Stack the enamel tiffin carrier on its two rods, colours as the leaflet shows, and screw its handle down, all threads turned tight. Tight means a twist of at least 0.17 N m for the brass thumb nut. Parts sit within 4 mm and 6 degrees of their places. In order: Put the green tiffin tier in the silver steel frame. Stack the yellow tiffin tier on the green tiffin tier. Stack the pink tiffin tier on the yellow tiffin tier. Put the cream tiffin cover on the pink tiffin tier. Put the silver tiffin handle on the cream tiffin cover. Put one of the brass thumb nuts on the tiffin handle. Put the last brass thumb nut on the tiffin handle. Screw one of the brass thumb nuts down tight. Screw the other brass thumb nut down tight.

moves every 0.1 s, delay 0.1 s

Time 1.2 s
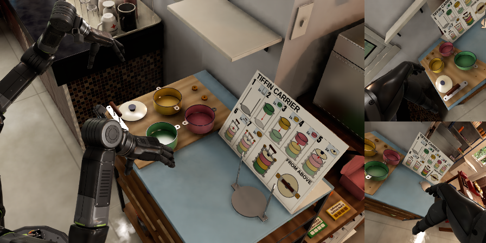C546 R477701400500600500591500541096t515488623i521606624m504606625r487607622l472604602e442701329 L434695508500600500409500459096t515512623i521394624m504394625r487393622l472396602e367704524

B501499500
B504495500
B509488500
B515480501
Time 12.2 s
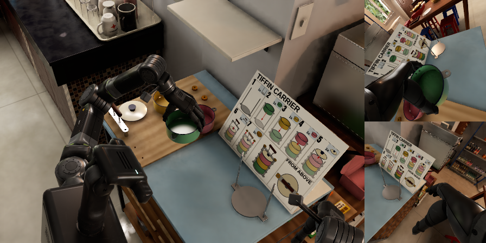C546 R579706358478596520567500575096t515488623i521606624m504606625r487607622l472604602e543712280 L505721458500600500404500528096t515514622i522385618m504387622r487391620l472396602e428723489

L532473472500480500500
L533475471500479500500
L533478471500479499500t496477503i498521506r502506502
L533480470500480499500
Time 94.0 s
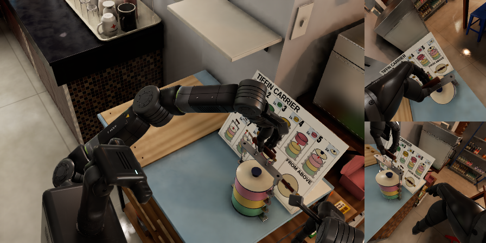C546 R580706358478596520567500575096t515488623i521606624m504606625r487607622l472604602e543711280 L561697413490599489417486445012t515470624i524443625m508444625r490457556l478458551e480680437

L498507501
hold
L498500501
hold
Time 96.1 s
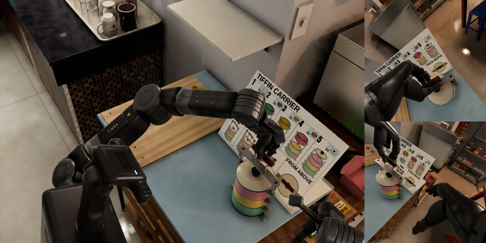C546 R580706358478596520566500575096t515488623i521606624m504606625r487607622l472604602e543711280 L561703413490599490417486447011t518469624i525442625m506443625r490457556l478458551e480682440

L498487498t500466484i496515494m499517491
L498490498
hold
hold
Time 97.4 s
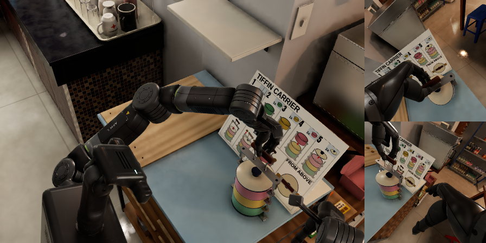C546 R580706358478596520567500575096t515488623i521606624m504606625r487607622l472604602e543711280 L560702414492599486416486448011t517469624i524442625m506443625r490457556l478458551e479683443

hold
L496499500
L497499498
L499499498
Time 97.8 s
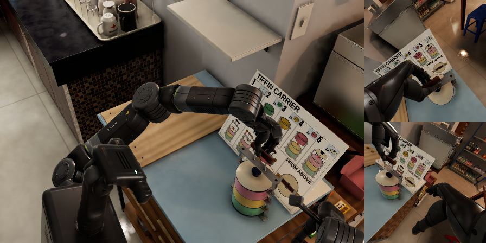C546 R580706358478596520567500575096t515488623i521606624m504606625r487607622l472604602e543711280 L560702414492599486416486448011t517469624i524442625m506443626r490457556l478458551e479683444

hold
L501499500
hold
L500500502
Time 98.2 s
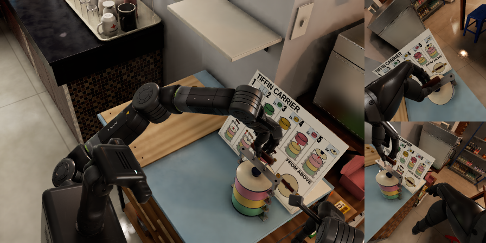C546 R579706358478596520567500575096t515488623i521606624m504606625r487607622l472604602e543711280 L560702414492599486416486448011t517469624i524442625m506443626r490457556l478458551e480683443

L498500501
L497501501t499466485
L497502500
L498504500
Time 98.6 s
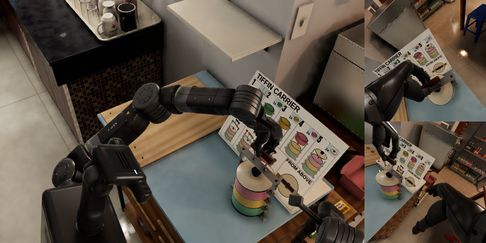C546 R580706358478596520567500575096t515488623i521606624m504606625r487607622l472604602e543711280 L560703414492599486416486448011t516469624i524442625m506443626r490457556l478458551e479684444

hold
hold
hold
L499497499
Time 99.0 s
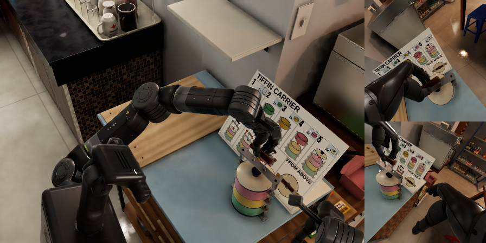C546 R579706358478596520567500575096t515488623i521606624m504606625r487607622l472604602e543711280 L560703414492599486416486447011t515469624i524443625m506443626r490457556l478458551e479684444

L499493500
L498489500
L497487501
hold
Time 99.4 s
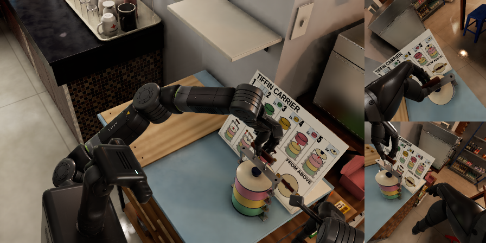C546 R580706358478596520567500575096t515488623i521606624m504606625r487607622l472604602e543711280 L560701414492599486416486448011t515469624i524442625m506443626r490457556l478458551e479683442

L497495501
hold
hold
hold
L499500500501500500500
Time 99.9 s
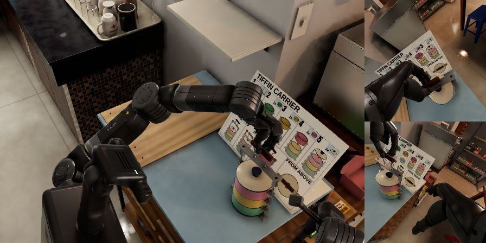C546 R580706358478596520567500575096t515488623i521606624m504606625r487607622l472604602e543711280 L560700414492599486416486448012t515469624i524442625m506443626r490457556l478458551e479682442

L500502499502499501500
L500503498
L500503498502499501500
L500502500501499501500t501466485m499518490
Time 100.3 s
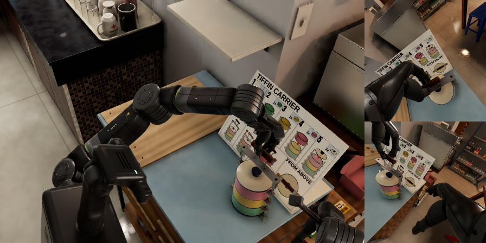C546 R580706358478596520567500575096t515488623i521606624m504606625r487607622l472604602e543711280 L560701413491599489417486446012t515469624i524443625m506443626r490457556l478458551e480682441

L500502501
L499501502
L497500502
L496499502
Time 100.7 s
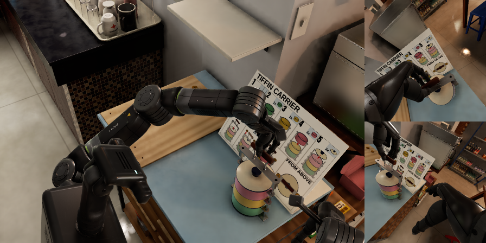C546 R580706358478596520567500575096t515488623i521606624m504606625r487607622l472604602e543711280 L561702413490599489417486446011t513469624i524443625m500443625r490457556l478458551e480683441

L495499501
L496500500
L498500499
L500500499
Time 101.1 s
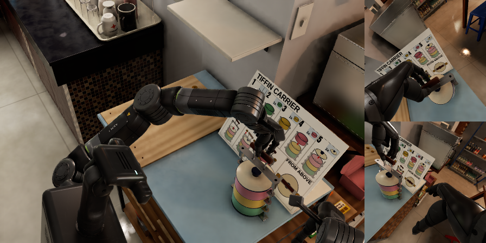C546 R580706358478596520567500575096t515488623i521606624m504606625r487607622l472604602e543711280 L560702413491599489417486446011t513469624i524443625m500443625r490457556l478458551e480683441

L500500500
L500500501
L500500503
L498500503
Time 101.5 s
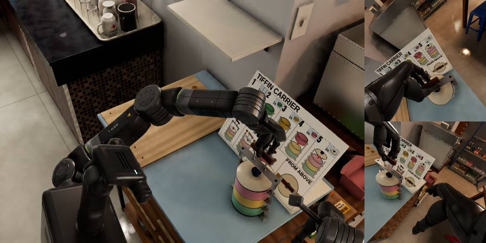C546 R580706358478596520567500575096t515488623i521606624m504606625r487607622l472604602e543711280 L561702413490599489417486446011t513469624i524443625m500443625r490457556l478458551e481683440

L496501502
L496503501e499499501
L497505502t502466485i497516494m504518490
hold
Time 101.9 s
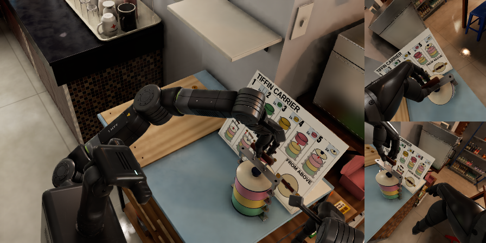C546 R579706358478596520567500575096t515488623i521606624m504606625r487607622l472604602e543711280 L560703413491599489417486446011t514469624i524443625m503443625r490457556l478458551e480682441

hold
Li496516493m497516491
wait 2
L498498502
L498493502
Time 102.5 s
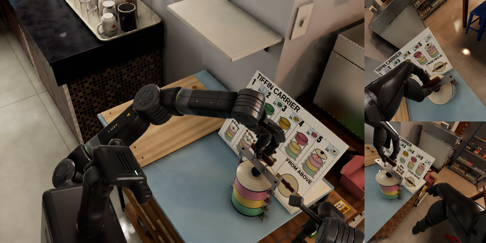C546 R580706358478596520567500575096t515488623i521606624m504606625r487607622l472604602e543711280 L560703413490599489417486446011t516470624i523443625m509444625r490457556l478458551e480683441

L498490501
L498488499
L498491498
hold
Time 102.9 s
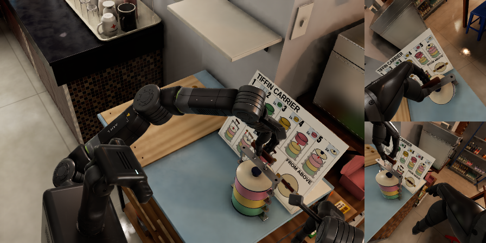C546 R579706358478596520566500575096t515488623i521606624m504606625r487607622l472604602e543711280 L560700413490599489417485445011t515469624i523443625m510443625r490457556l478458551e480681439

hold
hold
L499500501499500499500
L499501502499499500500
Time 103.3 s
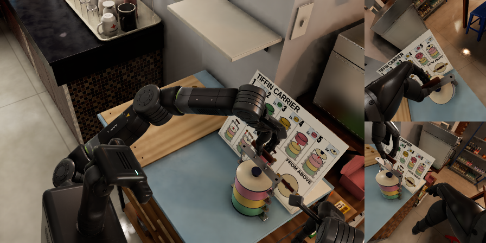C546 R580706358478596520567500575096t515488623i521606624m504606625r487607622l472604602e543711280 L560700413490599489417486445011t515469624i523443625m510443625r490457556l478458551e480681439

L498502503498499500500
L498503502t502466484i498515493m495518490
L499503502499500500500
L500502502
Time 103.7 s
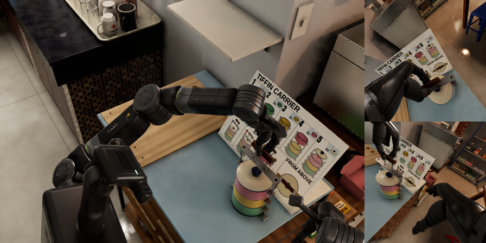C546 R580706358478596520567500575096t515488623i521606624m504606625r487607622l472604602e543711280 L560702413490599487418485445011t515470624i523443625m510443625r490457556l478458551e480682440

L499500502i498514494
L497499502
L496499501
L496499499
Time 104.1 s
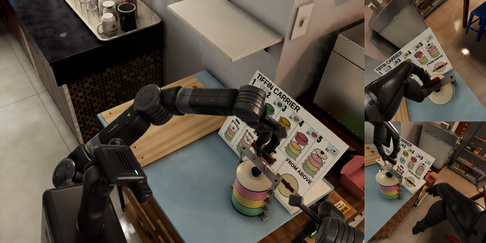C546 R580706358478596520567500575096t515488623i521606624m504606625r487607622l472604602e543711280 L560702414490599487418484445011t515470624i525443625m510443625r490457556l478458551e480683441

L498499498i496513495
L499499498
L500499498
L501499499t503466484m495519489
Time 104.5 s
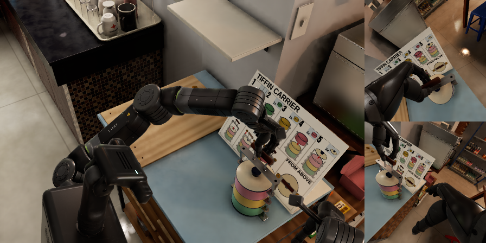C546 R580706358478596520567500575096t515488623i521606624m504606625r487607622l472604602e543711280 L560702413490599487418484445011t515469624i524443625m510443625r490457556l478458551e480683441

L501500501
L500500502
L498501502t504466485i497514494m498518490
L497501502
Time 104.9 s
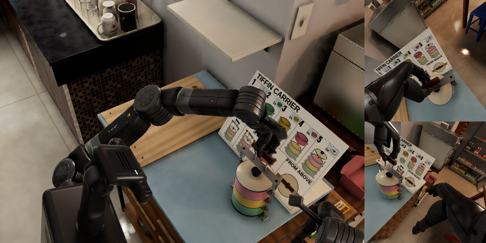C546 R580706358478596520567500575096t515488623i521606624m504606625r487607622l472604602e543711280 L561702413490599487418484445011t515469624i524443625m506443625r490457556l478458551e481683440

L497503501
L498504500
L498503499
hold
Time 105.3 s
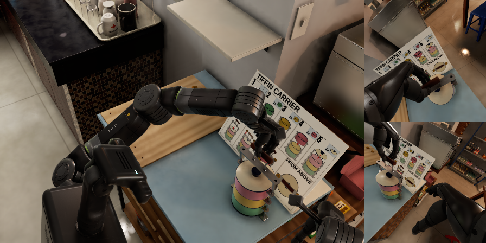C546 R579706358478596520567500575096t515488623i521606624m504606625r487607622l472604602e543711280 L560704413490599486418484445011t515469624i524443625m507443625r490457556l478458551e480684442

hold
hold
L498498501
L499501500
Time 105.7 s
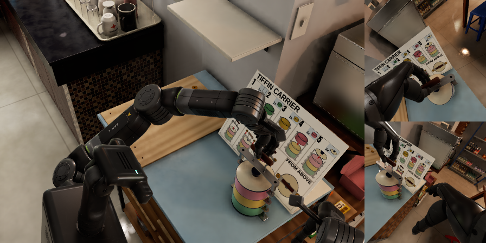C546 R579706358478596520567500575096t515488623i521606624m504606625r487607622l472604602e543711280 L560704413490599487418484445011t515469624i524443625m507443625r490457556l478458551e480684442

L498506500501499499500
L498510500
L498509500
L499508501
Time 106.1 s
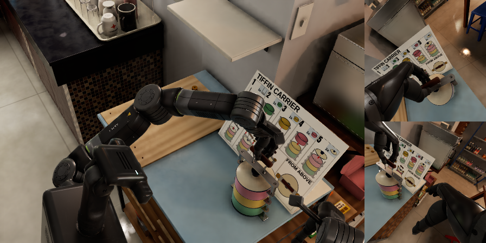C546 R580706358478596520567500575096t515488623i521606624m504606625r487607622l472604602e543711280 L560707413491599487418485444011t515469624i524443625m507443625r490457556l478458551e480685444

L498507501
L498505501
hold
hold
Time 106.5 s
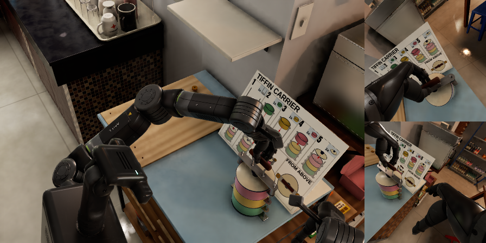C546 R580706358478596520567500575096t515488623i521606624m504606625r487607622l472604602e543711280 L560710413491599487418486444011t515469624i524443625m507443625r490457556l478458551e480686445

Lt504474491i498511496m498514493
L499498500t501491498i499504499m499505498
Lt500501500i500499500m500499500
L498498500i500498500
Lt500501500i500498500m501498500
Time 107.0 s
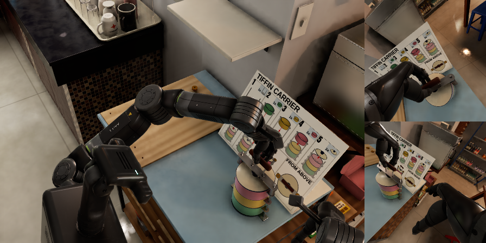C546 R580706358478596520567500575096t515488623i521606624m504606625r487607622l472604602e543711280 L560710413491599487418485444016t514472624i524441626m507441626r490457556l478458551e480686445

Lt500501500i500498500m500498500
Lt500505500i500493500m500493500r500501501l500501501
Lt501509500i500489500m500488500r500503503l501502503
Lt501507500i500489500r500502506l500502505
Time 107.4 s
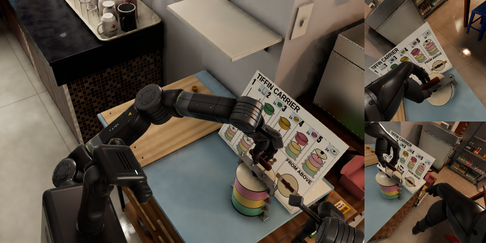C546 R580706358478596520567500575096t515488623i521606624m504606625r487607622l472604602e543711280 L560710413491599487418486444027t514476624i524435626m507434626r490459557l478459552e480686445

Lt500503500m500493500r500501504
Lr500500503
L499497501r500500502l501500502
L499489501t500501500i500499500m499499500r500500502
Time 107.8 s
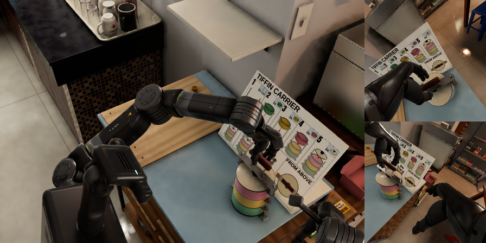C546 R580706358478596520567500575096t515488623i521606624m504606625r487607622l472604602e543711280 L560710413491599487418485444037t515479624i524428626m507427626r490460562l478461556e480686445

L497480503r500500502l501500502e497491493
L491477517r500500502l500500502e491491503
L485481534501500499500r500500502e485494517
L481493548r500500502l500500502e480503531
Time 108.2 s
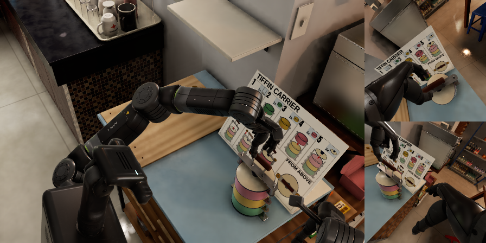C546 R580706357478596520567500575096t515488623i521606624m504606625r487607622l472604602e543711280 L558702419491599488418486444038t515480624i524427626m506427626r490460565l478461559e477683446

L479503554e477508537
L479511555e475513538
L479513555501500499500
L479515554
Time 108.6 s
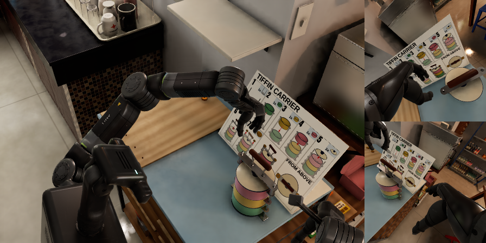C546 R580706358478596520567500575096t515488623i521606624m504606625r487607622l472604602e543712280 L550706441492599488418487444038t515480624i524427626m506427626r490460566l478461560e467687462

L479516554501499499500
L480518554
L481519553501499500500e475517524
L481519553502499499500e473516522
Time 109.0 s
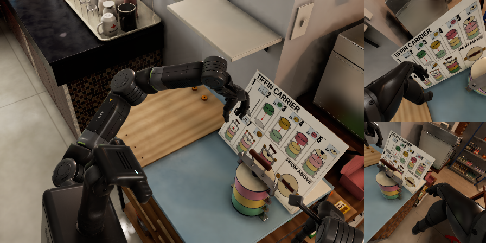C546 R579706358478596520567500575096t515488623i521606624m504606625r487607622l472604602e543711280 L543713463493599489419488443038t515480624i524427626m506427626r490460566l478461560e456695474

L481520552e474517520
L482521553502499499500e476517517
L483521553502499499500
L483522552502499499500
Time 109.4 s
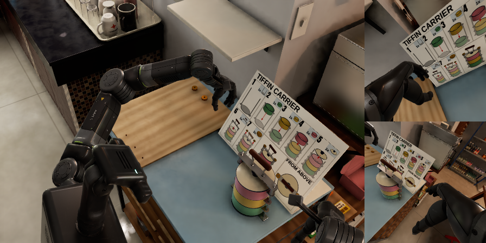C546 R579706358478596520567500575096t515488623i521606624m504606625r487607622l472604602e543712280 L536722485495600492419491442038t515480624i524427626m506427626r490460566l478461560e445701481

L483522552502499499500
L483522551502499498500
L483523551502499498500e485514508
L484524552502499499500e488513506
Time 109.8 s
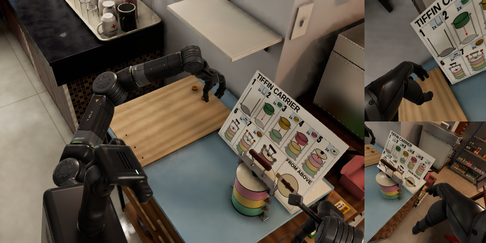C546 R579706358478596520567500575096t515488623i521606624m504606625r487607622l472604602e543712280 L529732506497600494420494441038t515480624i524427626m506427626r490460566l478461560e437708486

L485524551502499499500e491511504
L485526551502499499500
L486523551502499498500
L486525550502499498500
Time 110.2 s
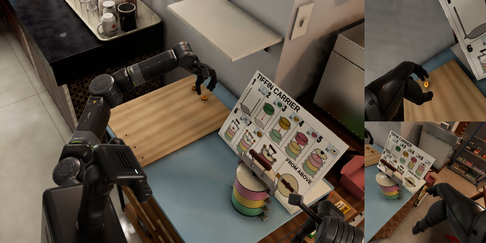C546 R579706358479596520567500575096t515488623i521606624m504606625r487607622l472604602e543711280 L524742527498600496420496440038t515480624i524427626m506427626r490460566l478461560e434713487

L487525550503499498500
L487525548503499499500
L488523544502499499500
L491517534502499499500
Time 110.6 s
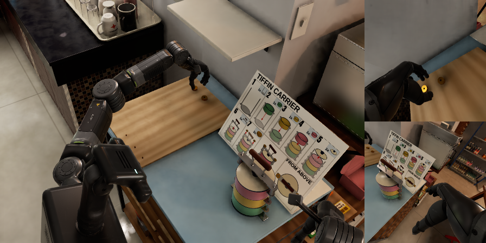C546 R579706358479596520567500575096t515488623i521606624m504606625r487607622l472604602e543711280 L519753547500600498421498439038t515480624i524427626m506427626r490460566l478461560e438718487

L494511523
L497505511
hold
hold
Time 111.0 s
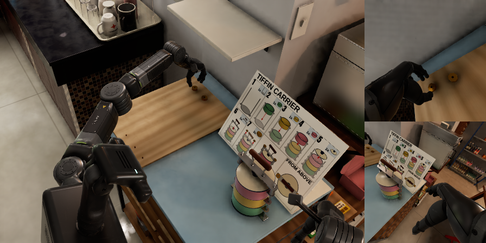C546 R579706358478596520567500575096t515488623i521606624m504606625r487607622l472604602e543711280 L517756554500600499421500438038t515480624i524427626m506427626r490460566l478461560e443719486

hold
hold
L500498498
L501497497
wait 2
